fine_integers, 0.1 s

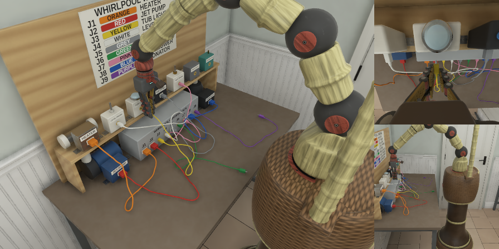R 702 74 1085, -1 0 -100, 1 -100 0, 12. Base. Camera 1 693 1777, 48 -60 -64, -78 -62 -1
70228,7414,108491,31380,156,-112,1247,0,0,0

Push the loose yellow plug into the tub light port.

71306,7424,108327,31405,156,-8,7,-8,0,-1
